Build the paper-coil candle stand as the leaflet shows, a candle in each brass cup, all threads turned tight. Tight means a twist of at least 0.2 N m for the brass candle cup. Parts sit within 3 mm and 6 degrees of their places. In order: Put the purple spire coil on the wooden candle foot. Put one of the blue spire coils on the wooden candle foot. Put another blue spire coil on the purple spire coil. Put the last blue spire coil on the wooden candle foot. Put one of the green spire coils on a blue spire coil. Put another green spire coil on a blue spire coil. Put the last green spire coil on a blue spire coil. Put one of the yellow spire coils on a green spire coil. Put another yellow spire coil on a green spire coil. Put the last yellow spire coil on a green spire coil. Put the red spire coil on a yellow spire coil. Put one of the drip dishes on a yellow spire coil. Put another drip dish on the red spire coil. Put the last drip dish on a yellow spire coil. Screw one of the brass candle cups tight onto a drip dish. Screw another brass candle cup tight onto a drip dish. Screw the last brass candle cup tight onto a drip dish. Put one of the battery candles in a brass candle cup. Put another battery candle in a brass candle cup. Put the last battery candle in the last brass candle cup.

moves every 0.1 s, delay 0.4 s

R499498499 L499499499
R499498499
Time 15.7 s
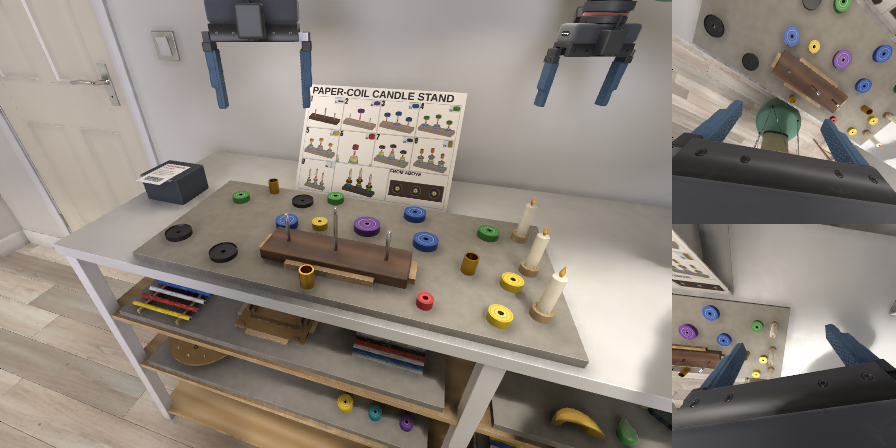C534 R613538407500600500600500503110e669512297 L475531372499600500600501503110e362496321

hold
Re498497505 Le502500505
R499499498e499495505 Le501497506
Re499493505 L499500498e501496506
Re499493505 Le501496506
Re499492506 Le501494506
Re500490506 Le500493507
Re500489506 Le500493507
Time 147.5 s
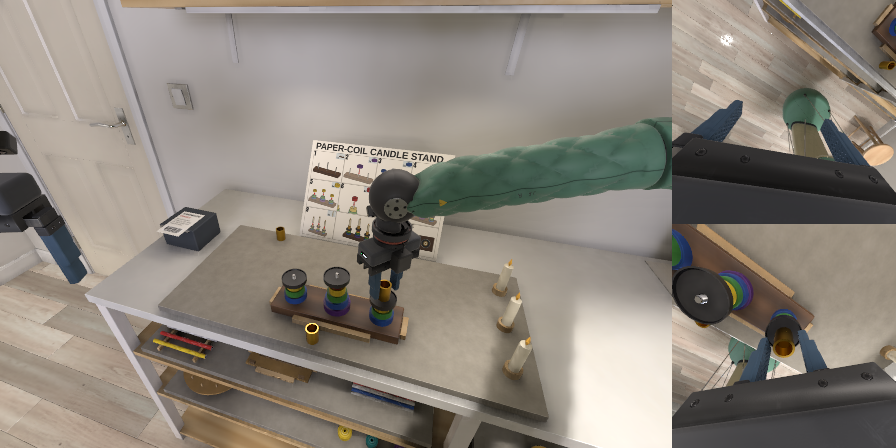C534 R526619365500600500582500558039e645532337 L407570323500600500600500503110e307544252

hold
R501499499500500500460
hold
hold
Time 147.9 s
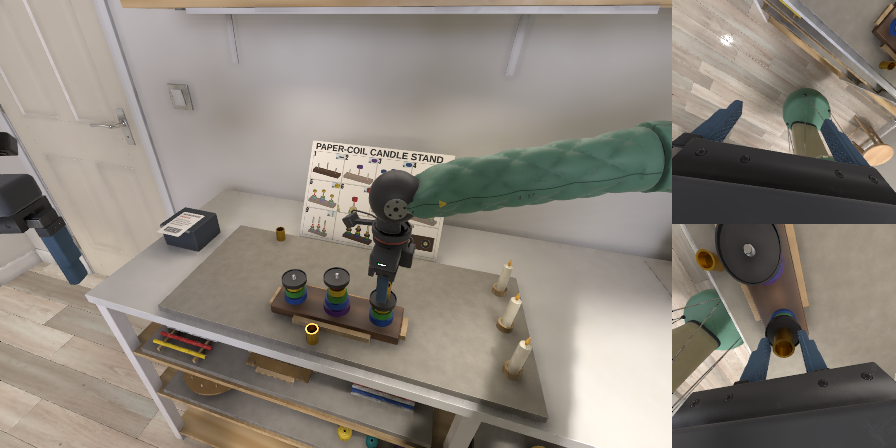C534 R526619366500600500536500593039e645533337 L407570323500600500600500503110e307544252

hold
R501499499
hold
hold
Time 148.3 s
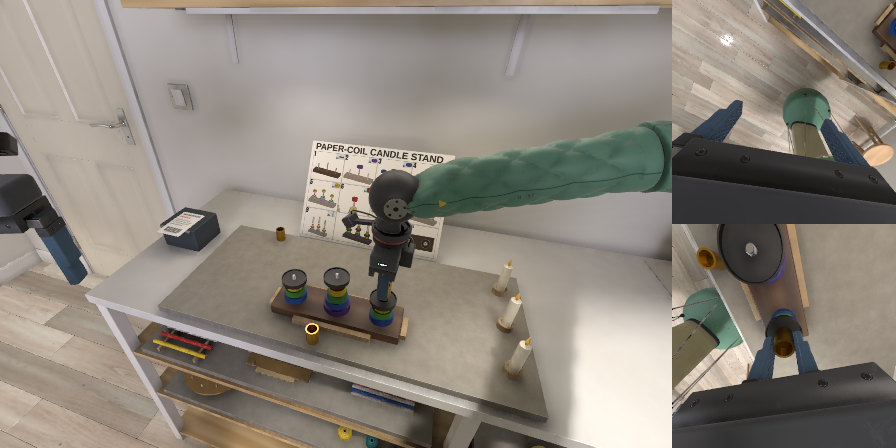C534 R526619366500600500535500594026e645533337 L407570323500600500600500503110e307544252

R501499499500523500500
R501499499500546500500e497498502
R501499499500554500500
R501499499500554500500e497497502
R501499499500556500500
R501499499500556500500e497496502
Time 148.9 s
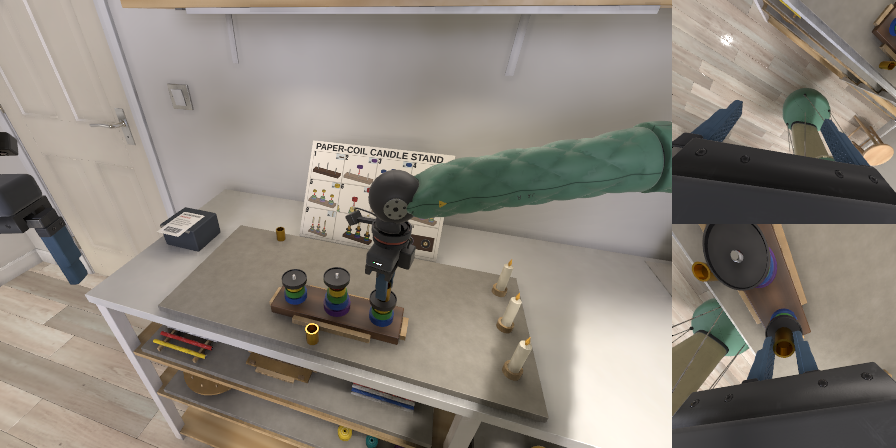C534 R526619365500600500557500582026e645533337 L407570323500600500600500503110e307544252

R501499499500555500500
R501499499500554500500e497496502
R501499499500555500500
R501499499500555500500e497497502
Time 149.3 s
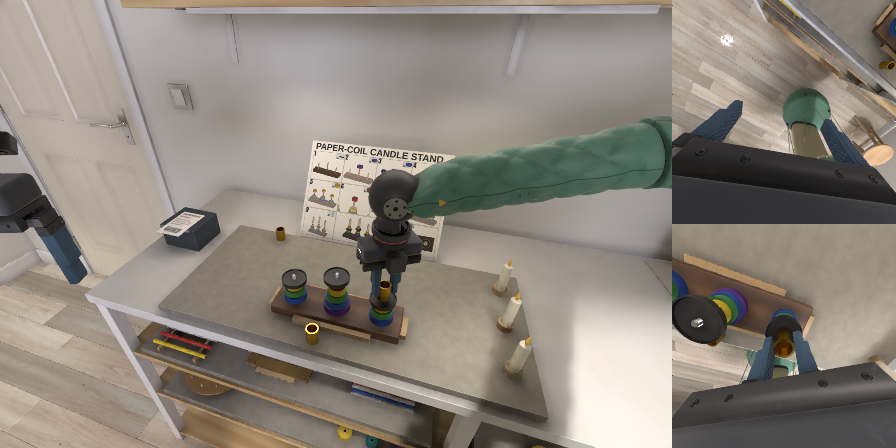C534 R526619366500600500597500523026e644531337 L407570323500600500600500503110e307544252

R501499499500555500500
R501499499500556500500e496496502
R501499499500555500500
R501499499500554500500e497497502
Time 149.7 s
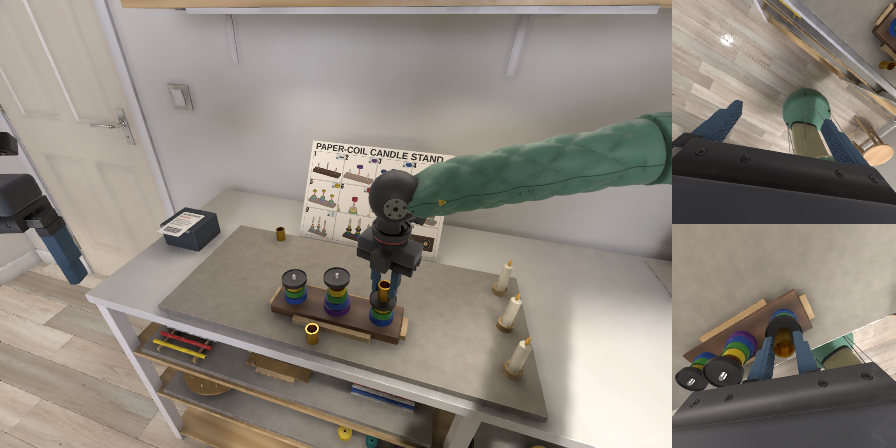C534 R526619366500600500577500436026e644529337 L407570323500600500600500503110e307544252

R501499499500555500500
R501499499500555500500e494496503
R501499499500555500500
R501499499500554500500e495495502
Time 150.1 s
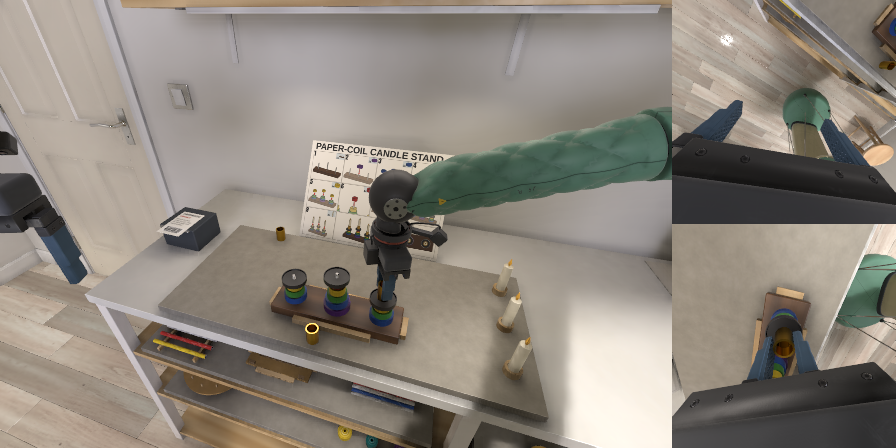C534 R526619366500600500504500400026e643527336 L407570323500600500600500503110e307544252

R501499499500554500500
R501499499500556500500e496495502
R501499499500555500500
R501499499500554500500e496494502
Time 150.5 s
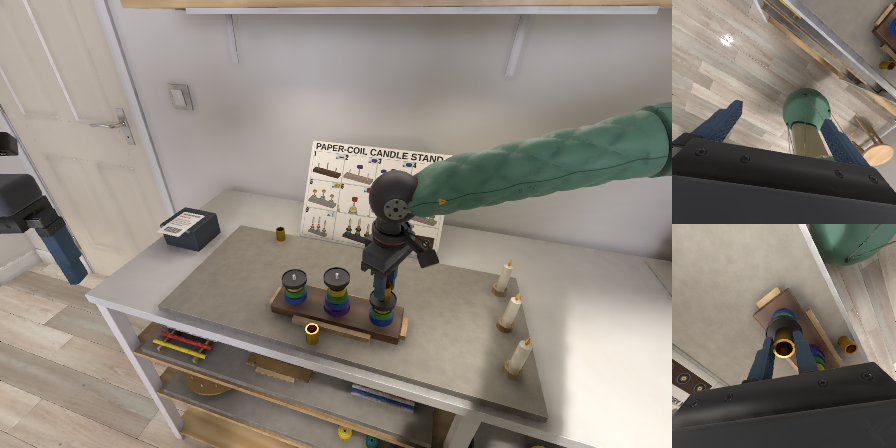C534 R526619366500600500428500430026e642525336 L407570323500600500600500503110e307544252

R501499499500554500500
R501499499500554500500e496495502
R501499499500555501500
R501499499500556500500e494493502
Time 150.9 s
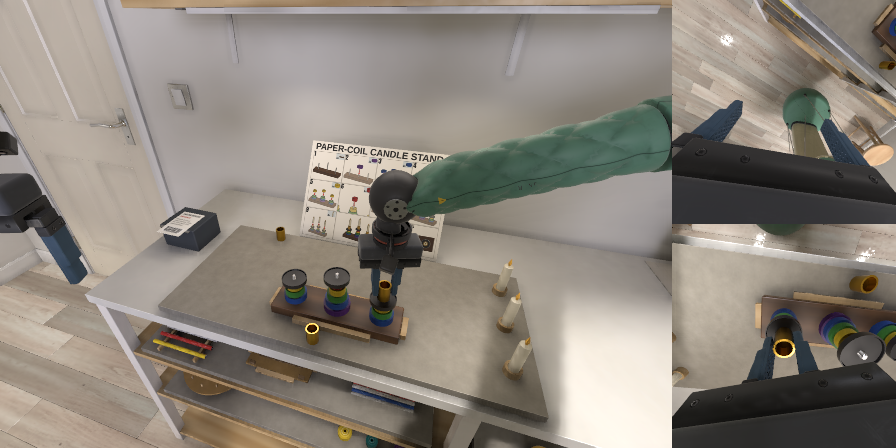C534 R526619366500600500400500507026e642522336 L407570323500600500600500503110e307544252

R501499499500555500500
R501499499500552500500e495493502
R501499499500532500500
R501499499500512500500
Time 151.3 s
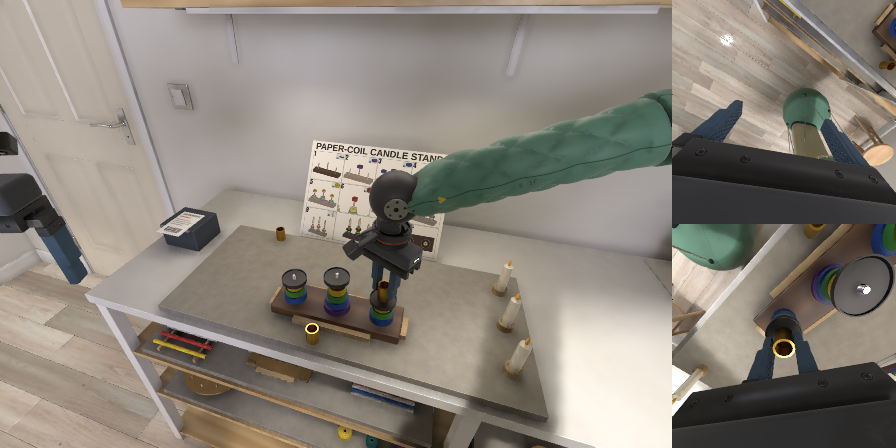C534 R526619366500600500438500578026e641519336 L407570323500600500600500503110e307544252

hold
hold
R501499499500500500513
hold
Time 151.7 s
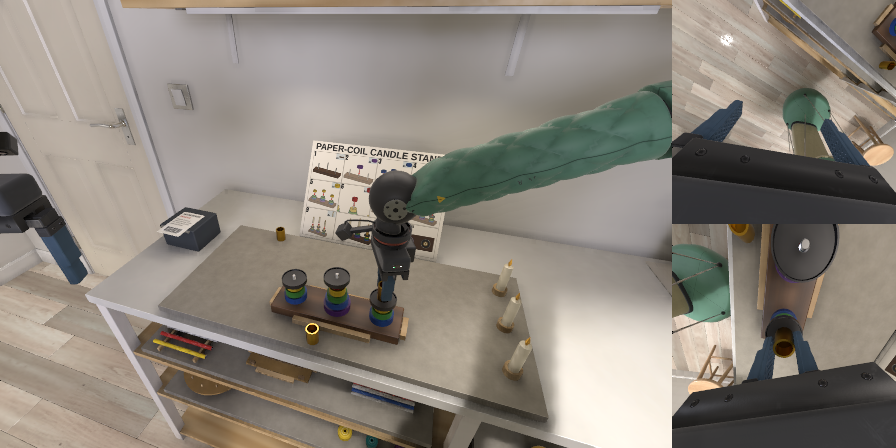C534 R526620366500600500492500600026e639516336 L407570323500600500600500503110e307544252

hold
hold
R501499499500496501500
R501499499500476501500
R501499499500456500500e499508504
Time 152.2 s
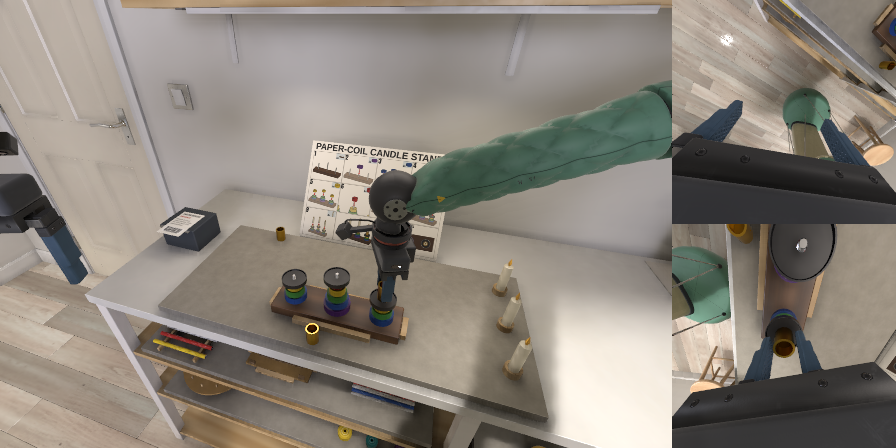C534 R526620365500600500493500600040e639516336 L407570323500600500600500503110e307544252

R501499499500447500500
R501499499500446500500e499509504
R501499499501445500500
R501498499501444500500e500508503
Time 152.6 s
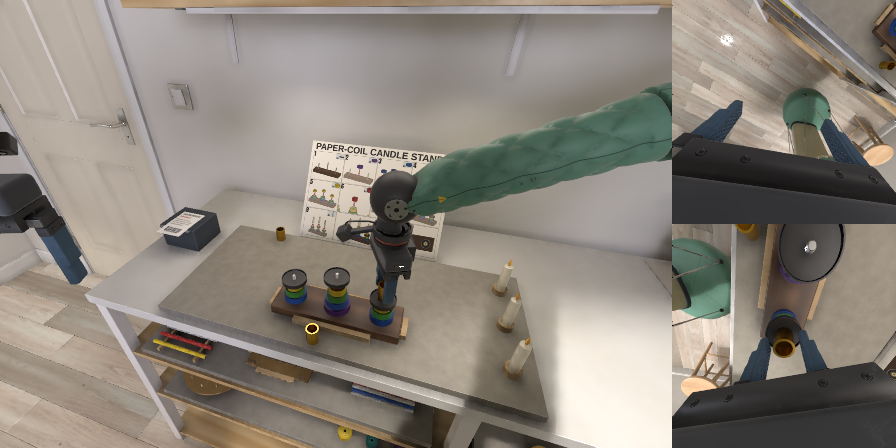C534 R526620365499600500478500598039e640517336 L407570323500600500600500503110e307544252

R501499498500445500500
R501499499500445500500e501509503
R501499499500445500500
R501499499500445500500e500507503
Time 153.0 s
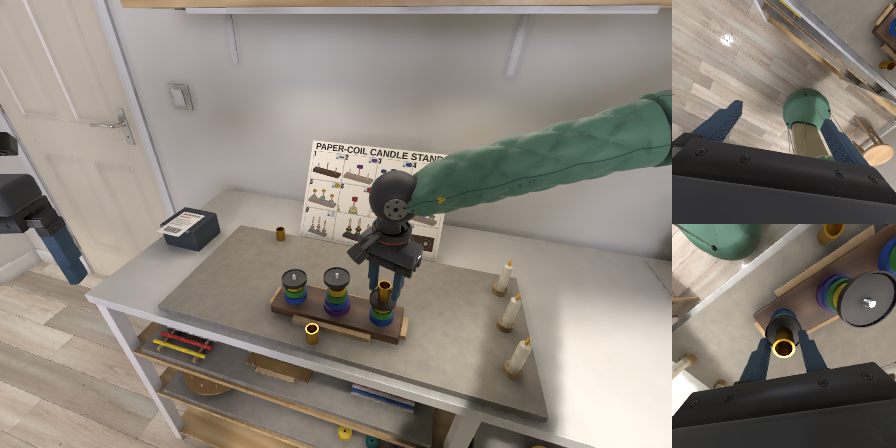C534 R526620366500600500414500550039e641520336 L407570323500600500600500503110e307544252

R501499499500445501500
R501499499500446501500e501507502
R501499499500446500500
R501498499501445500500e498505503
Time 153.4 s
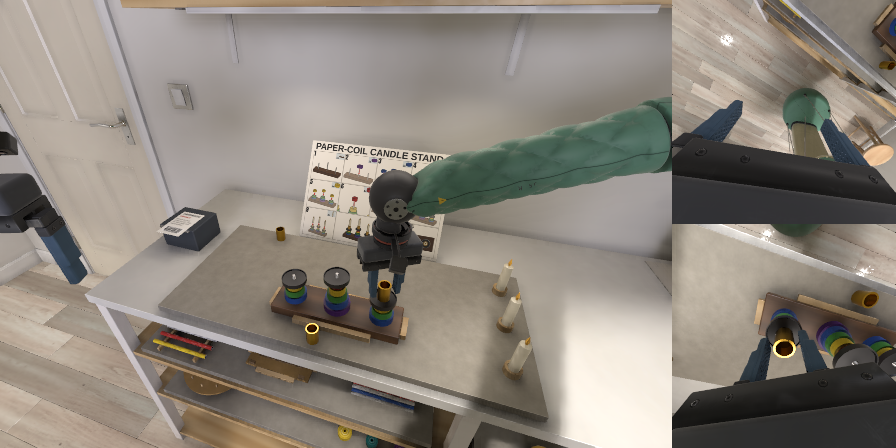C534 R526619365500600500405500470039e642523336 L407570323500600500600500503110e307544252

R501499499500445500500
R501499499500445500500e500508503
R501499499500445500500
R501499499500444500500e499507503
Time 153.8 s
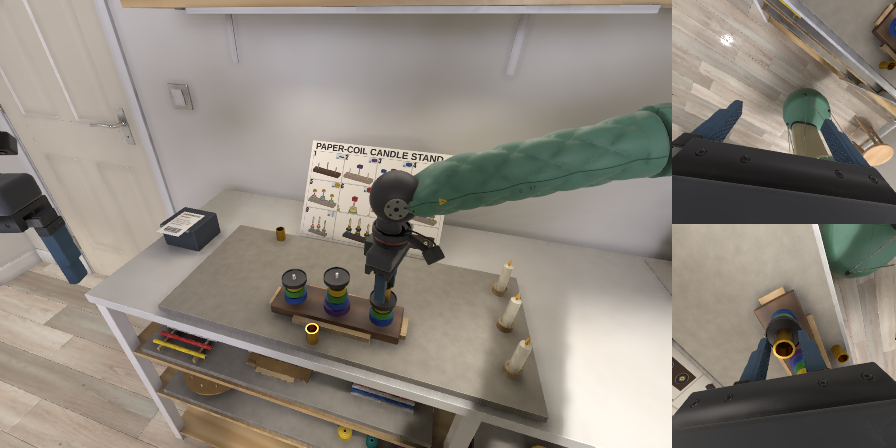C534 R526619365500600500458500409039e643526336 L407570323500600500600500503110e307544252

R501499499500446500500
R501499499500445500500e498505503
R501499499500445500500
R501499499500445501500e499506502
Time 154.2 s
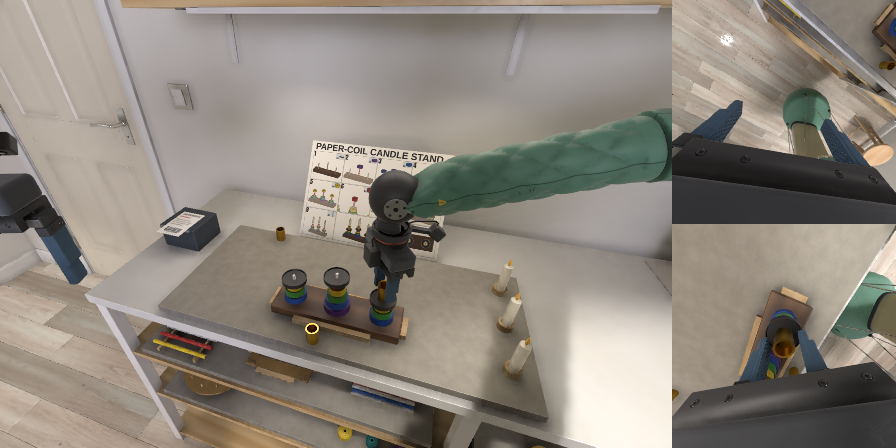C534 R526619365500600500540500408039e643528337 L407570323500600500600500503110e307544252

R501499499500445501500
R501499499500445500500e498505503
R501499499500445500500
R500499499500446500500e499505503
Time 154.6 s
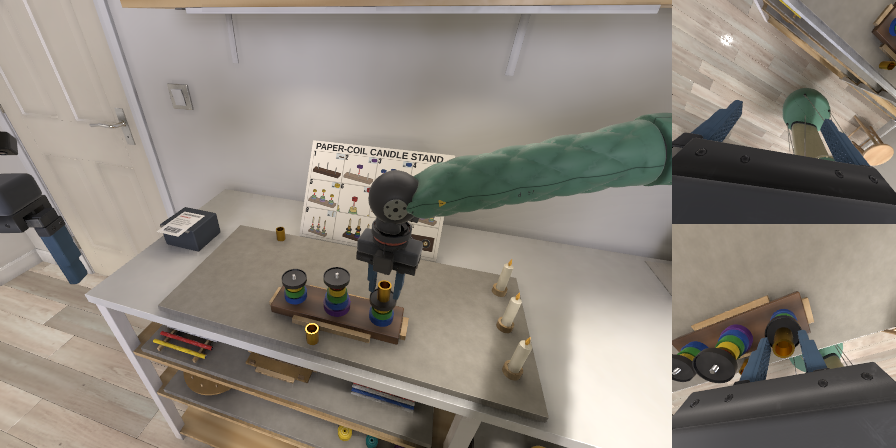C534 R526620365500600500591500458039e644530337 L407570323500600500600500503110e307544252

R501499499501445500500
R501498499501448500500e497505503
R501499499500469500500
R501499499500490500500
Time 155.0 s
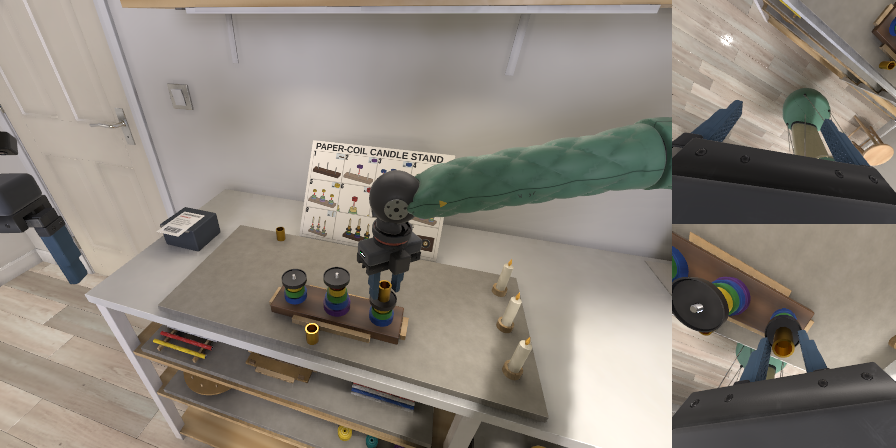C534 R526619365500600500587500549039e645532337 L407570323500600500600500503110e307544252

R501499499
R501499499500500500460
hold
hold
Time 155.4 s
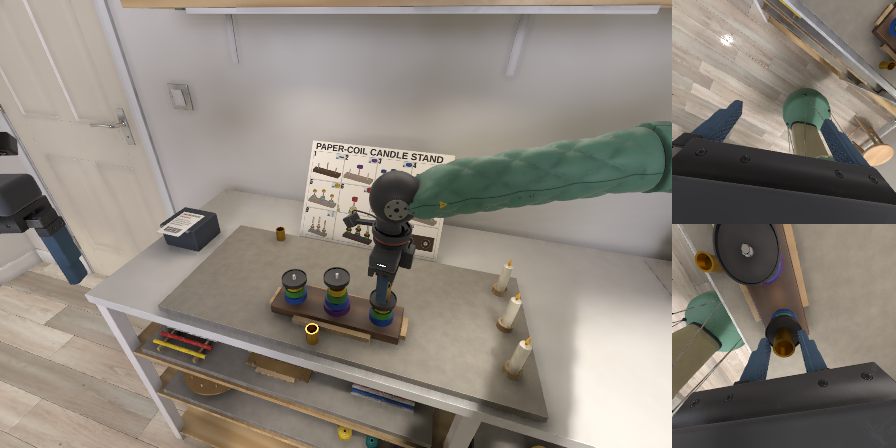C534 R526620365500600500536500593039e645533337 L407570323500600500600500503110e307544252

hold
hold
hold
hold
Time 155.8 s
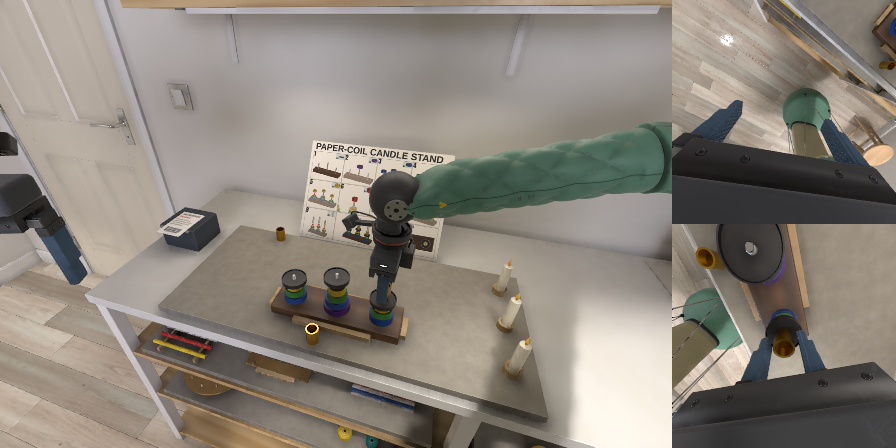C534 R526620365500600500535500594027e645533337 L407570323500600500600500503110e307544252

hold
R501498499500523500500
R501499499500547500500e497497502
R501499499500555500500
R501499499500555500500e497497502
R501499499500555500500
R501498499500556500500e495498503
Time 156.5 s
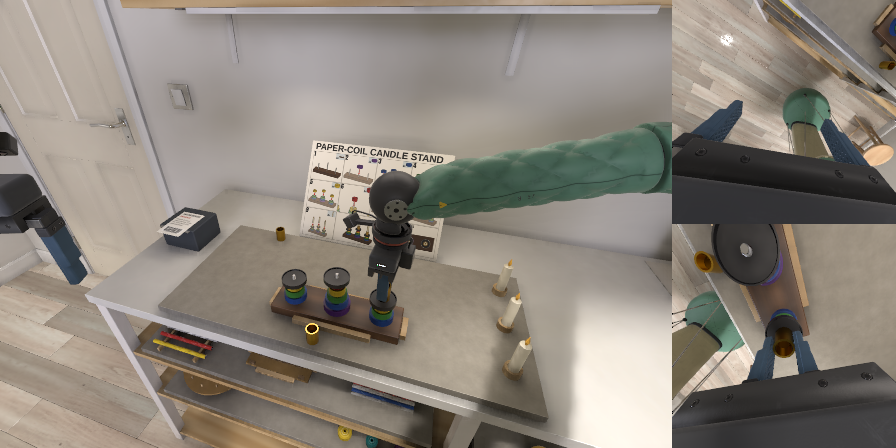C534 R526620365500600500547500588026e645534337 L407570323500600500600500503110e307544252

R501498499500554500500e497496502
R501498499500555500500
R501499499500555500500e497496502
R501499499500554500500
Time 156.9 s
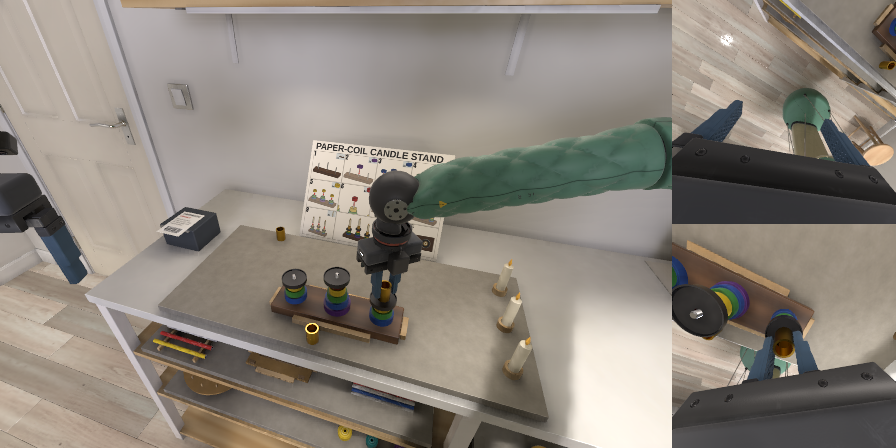C534 R526620365500600500597500523026e644531337 L407570323500600500600500503110e307544252

R501499499500554500500e497496502
R501499499500555500500
R501499499500556500500e497496502
R501499499500556500500
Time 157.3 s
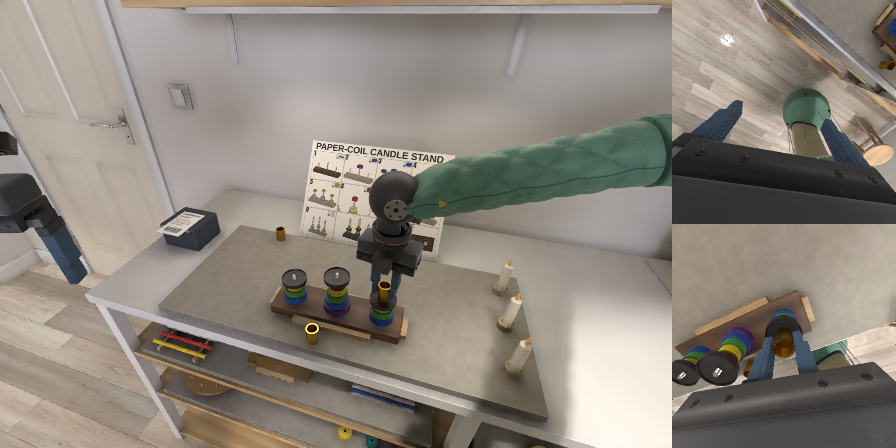C534 R526620365500600500582500443026e644529337 L407570323500600500600500503110e307544252

R501499499500556500500e497496502
R501499499500556500500
R501499499500555500500e496496502
R501498499500556500500
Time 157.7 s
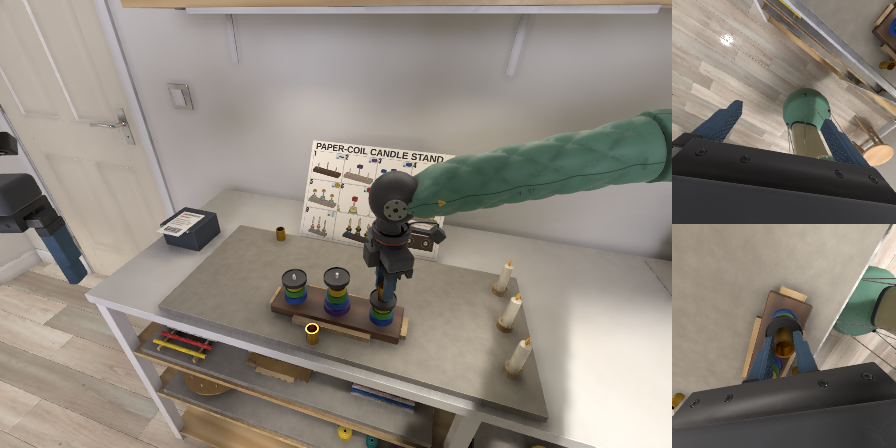C534 R526620365500600500515500401026e643527337 L407570323500600500600500503110e307544252

R501498499500555500500e496495502
R501498499500555500500
R501498499500554500500e496495502
R501498499500555500500
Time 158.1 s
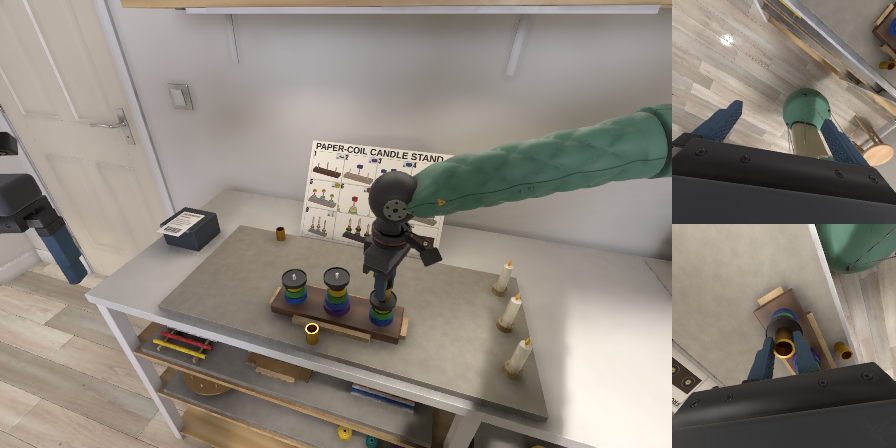C534 R526620366500600500436500423026e642525336 L407570323500600500600500503110e307544252

R501499499500555500500e495494502
R501498499500554500500
R501499499500555500500e495494502
R501499499500555500500
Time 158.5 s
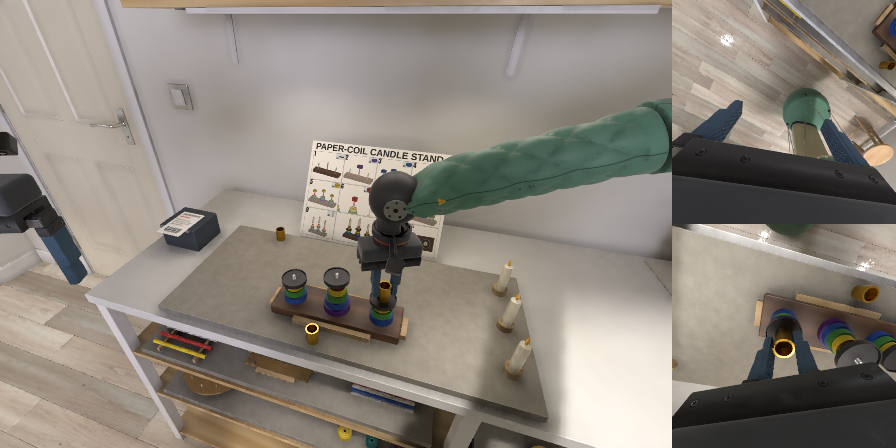C534 R526620366500600500400500496026e641522336 L407570323500600500600500503110e307544252

R501499499500555500500e495494502
R501499499500551500500
R501498499500533500500
hold
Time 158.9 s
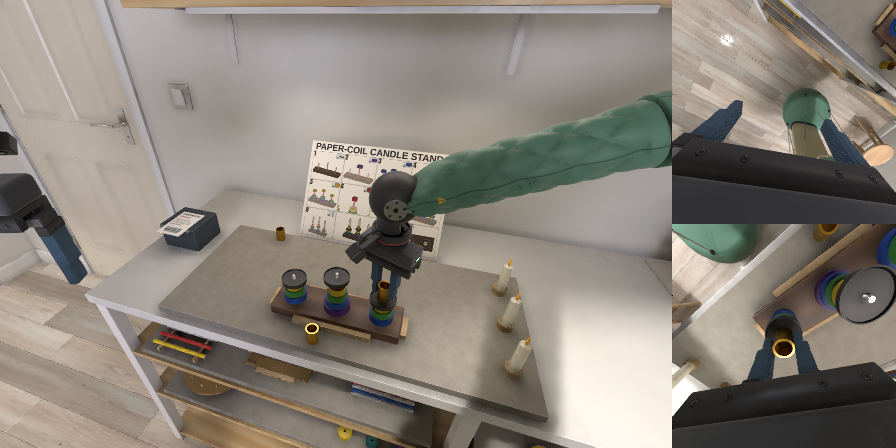C534 R526620366500600500430500571026e640519336 L407570323500600500600500503110e307544252

hold
hold
hold
hold
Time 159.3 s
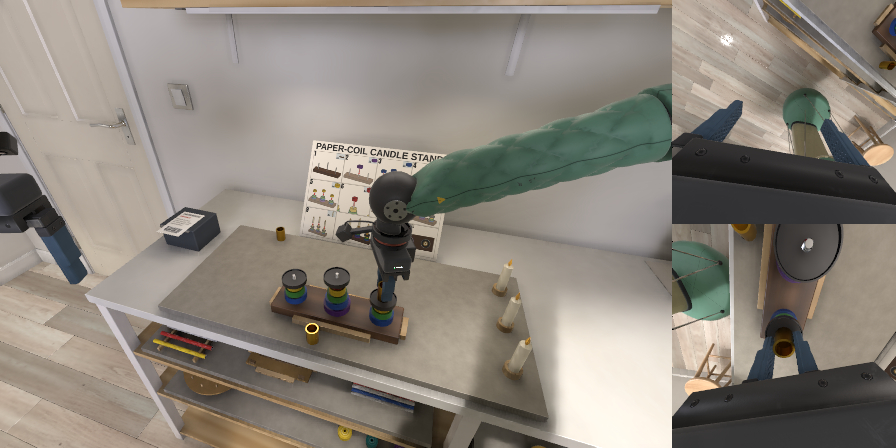C534 R526620366500600500491500600026e639517336 L407570323500600500600500503110e307544252

hold
hold
R501498499500500500513
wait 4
R501498499
R501499499500488500500e498502503
R501499499500466501500
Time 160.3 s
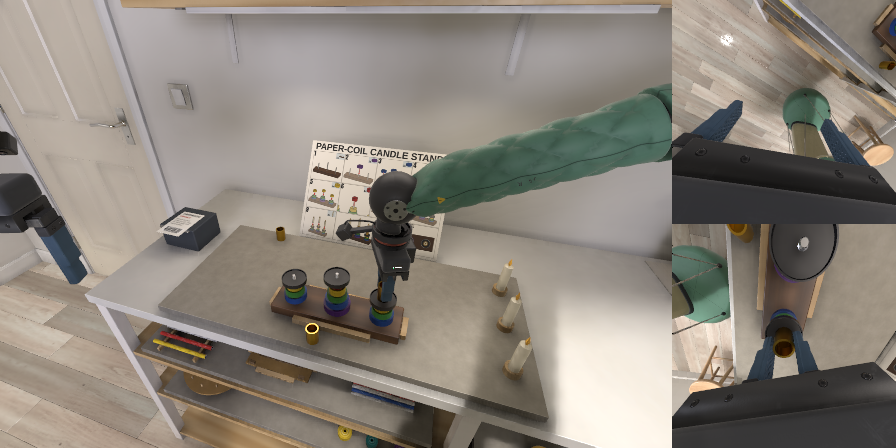C534 R526620365500600500493500600027e639517336 L407570323500600500600500503110e307544252

R501499499500451501500e500509503
R501499499500446500500
R501498499501445500500e500508503
R501499499501445500500
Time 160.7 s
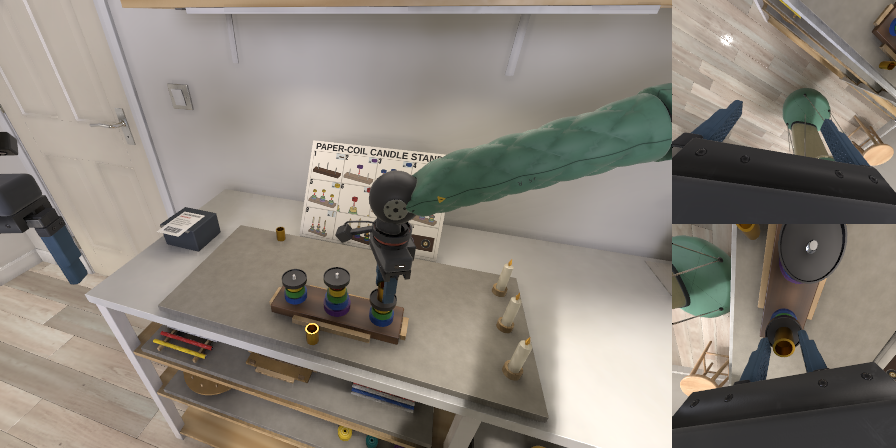C534 R526620366500600500478500597039e639517336 L407570323500600500600500503110e307544252

R501499499500446500500e499509504
R501499499500445500500
R501499499500446500500e500508503
R501499499500445500500
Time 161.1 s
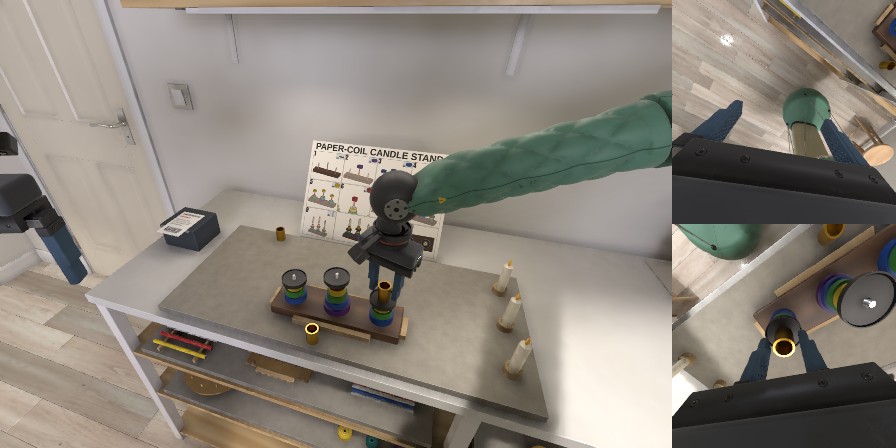C534 R526619366499600500414499550039e641520336 L407570323500600500600500503110e307544252

R501499499500445500500e500506503
R501499499500445501500
R501499499500445501500e499507503
R501499499501446500500
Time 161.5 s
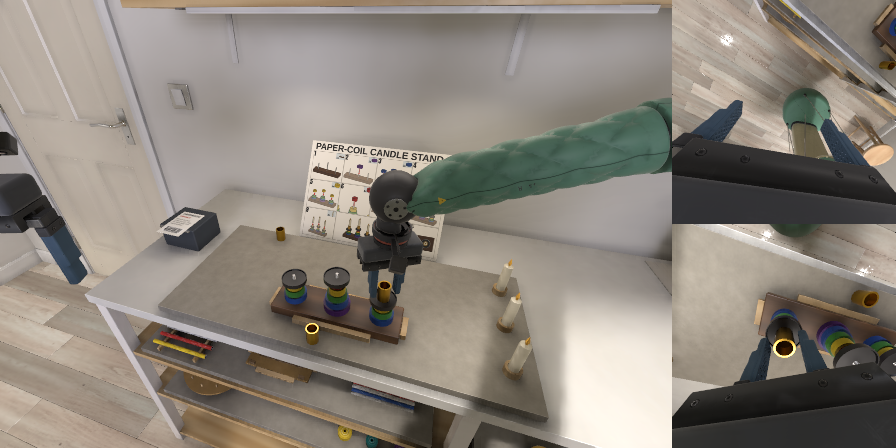C534 R526619366500600500405500470039e642523336 L407570323500600500600500503110e307544252

R501498499501444500500e499507503
R501499499500446500500
R501499499500445500500e499507503
R501499499500444500500
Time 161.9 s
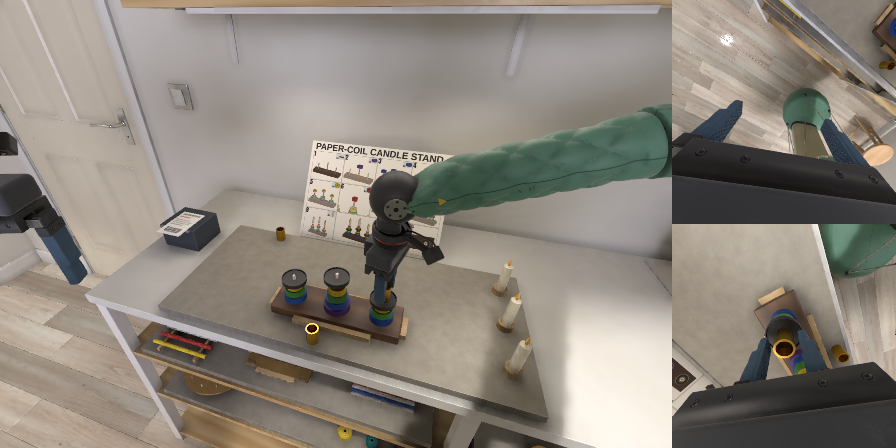C534 R526620366500600500459500409039e643526336 L407570323500600500600500503110e307544252

R501499499500446500500e498506503
R501499499500446500500
R501499499500445500500e498506503
R501499499500445500500
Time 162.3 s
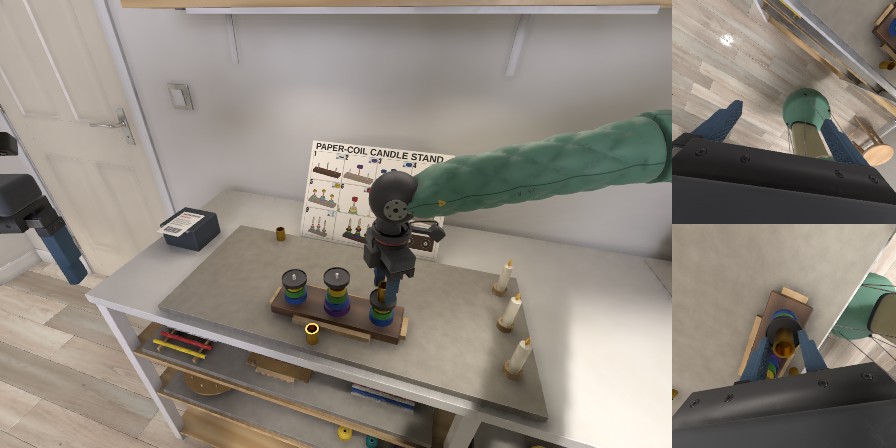C534 R526620365500600500540500409039e643528337 L407570323500600500600500503110e307544252

R501499499500445500500e498506503
R501499499500445500500
R500498499500445500500e498505503
R501499499500445500500
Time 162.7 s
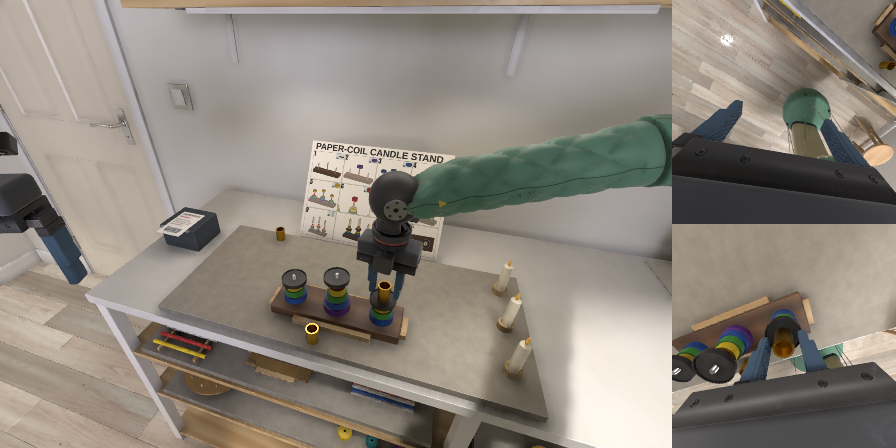C534 R526620366500600500595500468039e644530337 L407570323500600500600500503110e307544252

R501499499500446500500e500504502
R501499499500444500500
R501498499500458500500e497505503
R501499499500480500500
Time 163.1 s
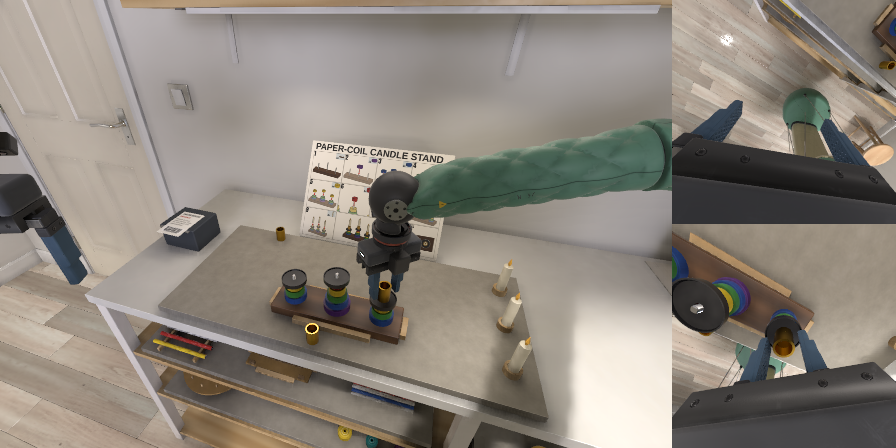C534 R526620365500600500587500548039e644532337 L407570323500600500600500503110e307544252

hold
hold
R501499499500501500461
hold
